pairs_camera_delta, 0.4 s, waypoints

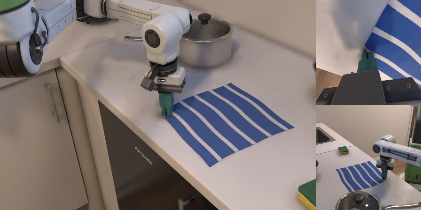R 26 12 1088, 8 82 57, 96 10 -27, 2. Camera 644, -8 -82 -57

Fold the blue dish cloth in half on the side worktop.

position x=+6 y=-2 z=-3 rotation rx=+0.0 ry=-0.1 rz=+0.0 grip=-1
